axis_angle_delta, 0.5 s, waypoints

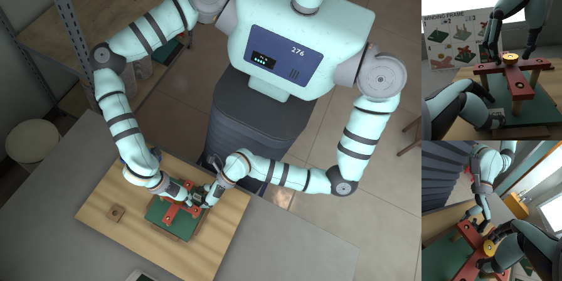R 446 -90 141, 0 -1 -100, -9 100 -1, 42, tips 13 12 105, 18 67 105, 3 66 105. L 391 -48 63, 11 -58 -81, -93 -34 12, 18, tips 13 -18 104, 13 -61 105, 5 -37 63. Base. Camera 677 43 1041, -45 -14 -88, -46 88 10

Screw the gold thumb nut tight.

right position: 0.1 0.1 0.0; rotation: 0.01 0.01 1.00 66.8; gripper: 4.2; thumb: -0.1 0.0 0.0; index: 0.0 0.0 0.0; middle: 0.0 0.0 0.0
left position: 0.0 0.0 -0.3; rotation: -0.07 1.00 -0.02 0.4; gripper: 2.0; thumb: 0.0 0.0 0.0; index: -0.2 -0.4 0.1; middle: 0.0 0.0 0.0
base: 0.0 0.0 0.0
